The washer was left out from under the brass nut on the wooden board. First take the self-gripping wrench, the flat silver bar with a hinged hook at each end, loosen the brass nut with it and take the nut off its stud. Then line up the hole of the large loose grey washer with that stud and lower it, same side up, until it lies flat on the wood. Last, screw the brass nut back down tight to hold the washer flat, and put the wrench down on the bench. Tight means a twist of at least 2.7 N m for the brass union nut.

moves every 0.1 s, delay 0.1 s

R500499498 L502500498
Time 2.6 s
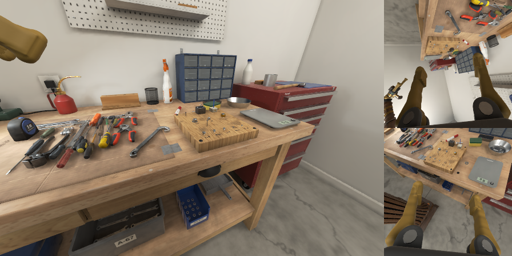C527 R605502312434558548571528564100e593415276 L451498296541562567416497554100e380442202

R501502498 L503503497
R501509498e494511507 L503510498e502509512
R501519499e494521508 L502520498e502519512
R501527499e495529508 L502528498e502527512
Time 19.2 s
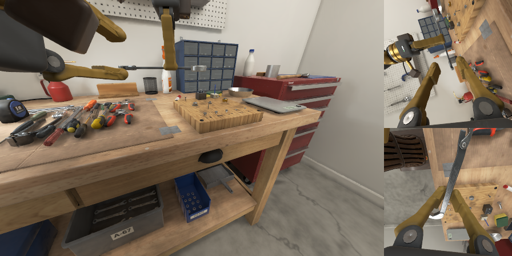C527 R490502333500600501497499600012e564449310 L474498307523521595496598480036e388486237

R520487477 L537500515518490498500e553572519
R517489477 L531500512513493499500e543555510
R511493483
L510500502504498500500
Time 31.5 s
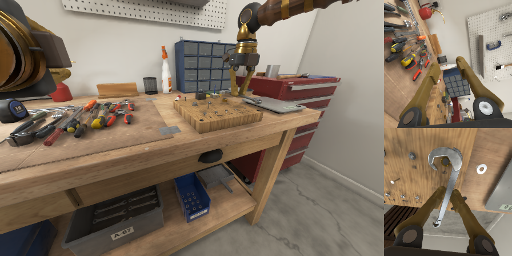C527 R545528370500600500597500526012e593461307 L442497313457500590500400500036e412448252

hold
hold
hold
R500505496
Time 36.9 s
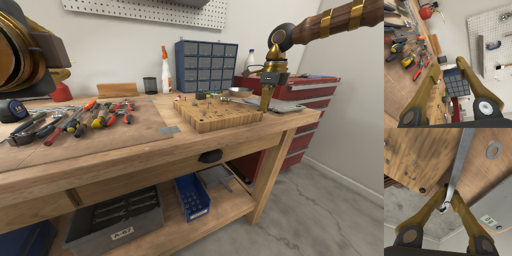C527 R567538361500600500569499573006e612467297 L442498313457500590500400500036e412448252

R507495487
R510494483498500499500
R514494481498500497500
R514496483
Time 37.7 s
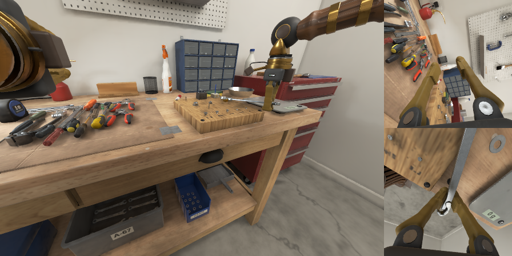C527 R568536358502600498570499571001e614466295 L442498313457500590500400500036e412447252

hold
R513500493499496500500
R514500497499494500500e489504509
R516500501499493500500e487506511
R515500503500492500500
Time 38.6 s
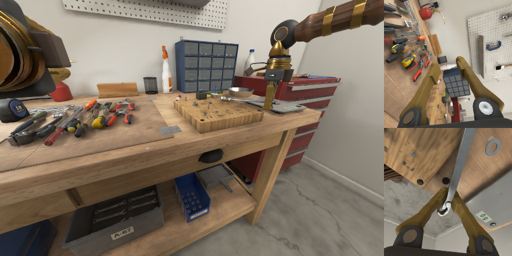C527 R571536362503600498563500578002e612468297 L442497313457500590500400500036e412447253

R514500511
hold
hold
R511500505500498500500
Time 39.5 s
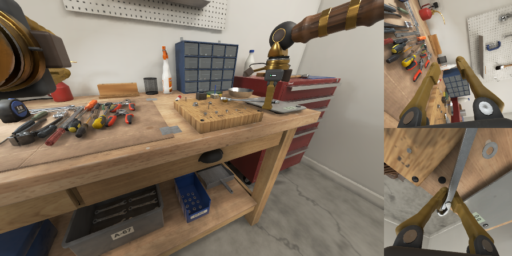C527 R572536365503600498556500583002e611468299 L442497313456500590500400500036e412448253

R514501518500487501500
R514500518500487501500
R513500519500486500500
R512501518500486500500
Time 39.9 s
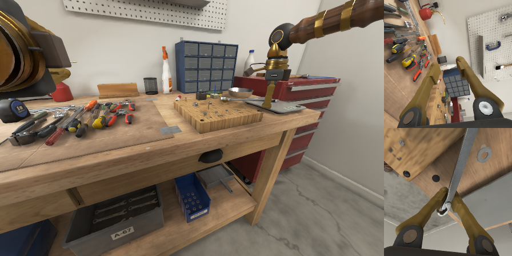C527 R573536368503600498547500589002e609468300 L442497313457500590500400500036e412448253

R511501517500486500500
R510500516500487500500
R510500515500487500500
R509500514500486500500
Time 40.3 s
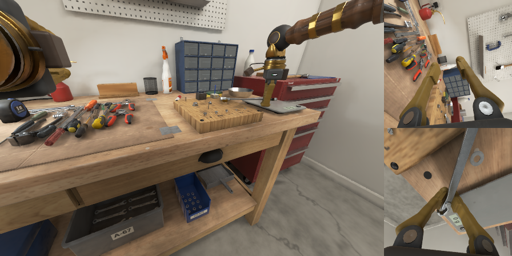C527 R575536374503600499533500594001e605468303 L442497313457500590500400500036e412448253

R508500514500486500500
R507500514500486500500
R507500514500485500500
R506500514500485500500
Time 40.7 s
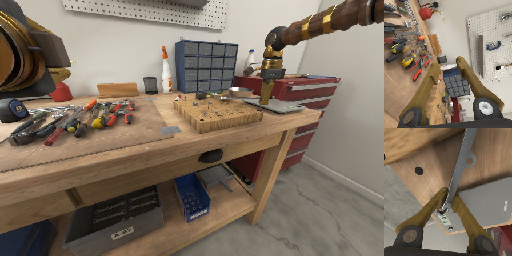C527 R575536379503600499519500598001e600469305 L442498313457500590500400500036e412447252

R505500513500485500500
R504499512500485500500
R503499510500486500500
R504499505500489500500
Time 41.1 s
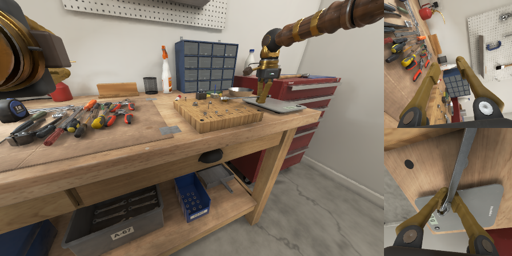C527 R575536385503600499506501600001e594470308 L442497313457500590500400500036e412447252

R504499500
hold
hold
hold
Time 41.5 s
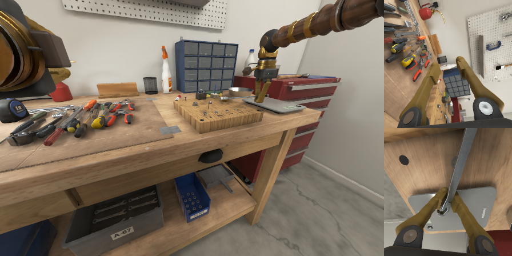C527 R575537387503600499500501600001e590471310 L442497313457500590500400500036e412447252

hold
R503498493
R500498493
hold
R500498493500498500510
R500498493500498500503
hold
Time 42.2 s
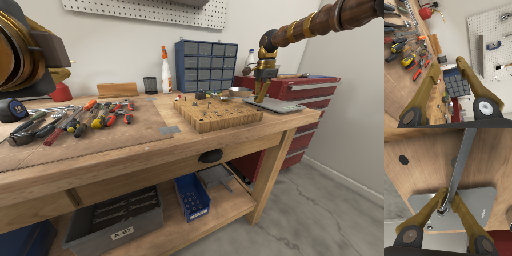C527 R574537387503600499500501600008e590471310 L442497313457500590500400500036e412447252

hold
hold
hold
R501498493500500499495
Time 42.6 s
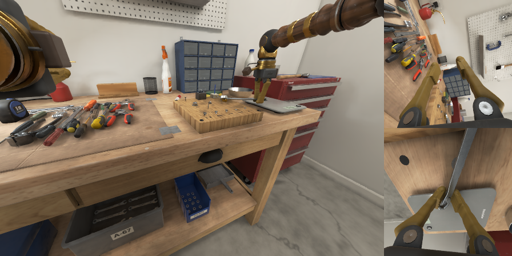C527 R574537387503600499499501600011e590471310 L442497313457500590500400500036e412447252

R501498493500500499495
R501498494500500499495
hold
hold
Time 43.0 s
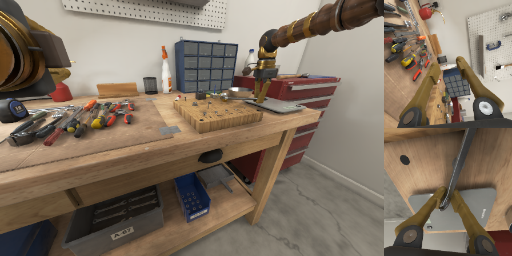C527 R574536387504600499499501600008e590471310 L442497313457500590500400500036e412447252

hold
R501498494501500500500
hold
R501498494
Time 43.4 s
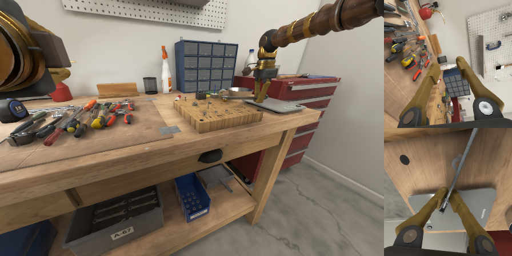C527 R574536387504600499498501600004e590471310 L442497313457500590500400500036e412447252

R501497494500500500500
hold
R500495494
R500493494
R500487494
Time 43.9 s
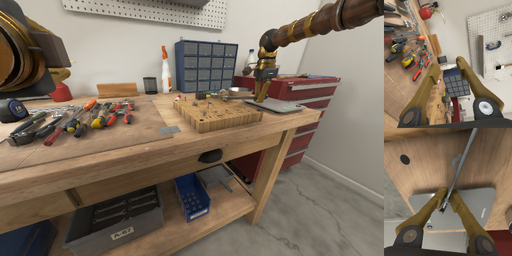C527 R575536387504600499498501600004e590470310 L442497313457500590500400500036e412447252

R501481494
R501473494
R501468494
R501474494
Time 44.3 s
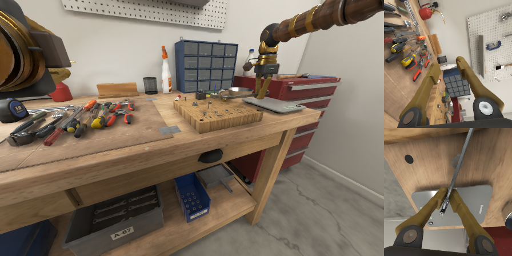C527 R574531387504600500498501600002e590468309 L442497313456500590500400500036e412447252

hold
hold
hold
hold
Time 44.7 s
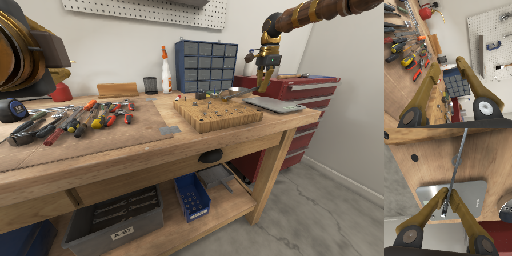C527 R574525387504600499498501600000e590466309 L442497313456500590500400500036e412448252

R501499489500505502500
R500500484500510504500
R500501479501514504500
R500501476501517502500
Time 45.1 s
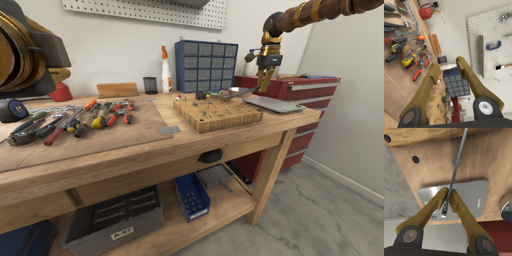C527 R574525385502600499503501600000e593465308 L442497313457500590500400500036e412447252

R499502474500519501500
R497502473500520500500
R495502472499522500500
R494502472498522501500
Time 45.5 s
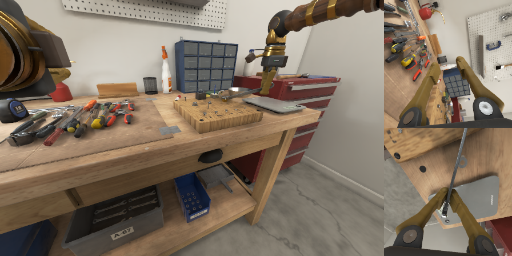C527 R574526378500600500523500597000e601465304 L442497313457500590500400500036e412447252

R493502474496520502500
R493501478495517502500
R493501481494514502500
R494501482494513503500
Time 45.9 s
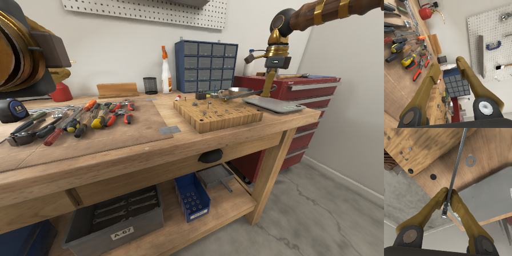C527 R571527370498600497546504589000e607465300 L442497313456500590500400500036e412448252

R493501483494512503500
R493500484494512504500
R492500484495513504500
R491500484495513504500
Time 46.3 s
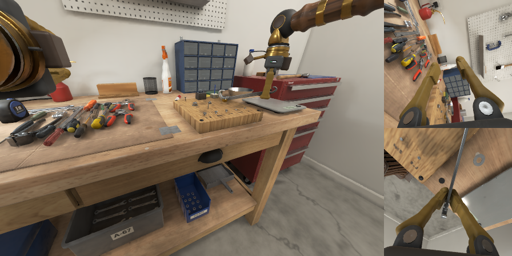C527 R568528366494599491557511581000e608465300 L442497313457500590500400500036e412448252

R491500485495513504500
R491500485495512504500
R490501486495512504500
R490501486495512505500
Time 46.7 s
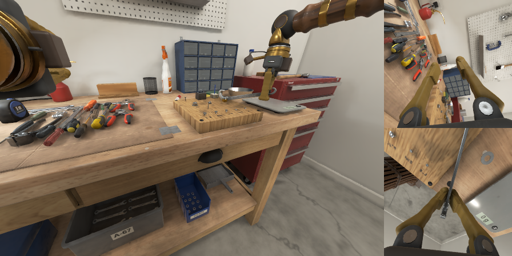C527 R565529362488598487568518571000e609466299 L442497313457500590500400500036e412448252

R490501487495512505500
R489500487495512505500
R489500488496512505500
R488500488496513505500
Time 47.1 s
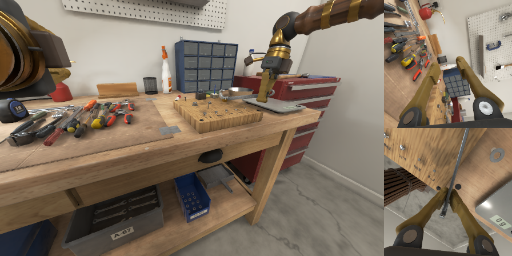C527 R562529359481597484575524562000e611466298 L442497313457500590500400500036e412447252

R485501487495515507500
R482501485494518509500
R480501485494519511500
R479501486494519512500
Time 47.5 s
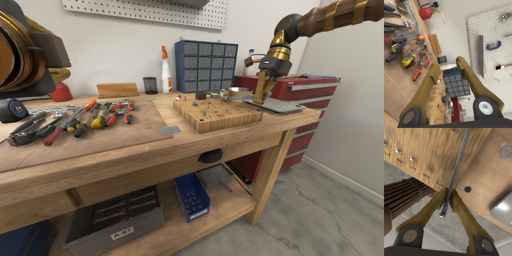C527 R556530355470594484582535545000e614468296 L442497313457500590500400500036e412447252

R479500488494518512500
R481501491495516512500
R487503493496511510500
R494505496497506508500
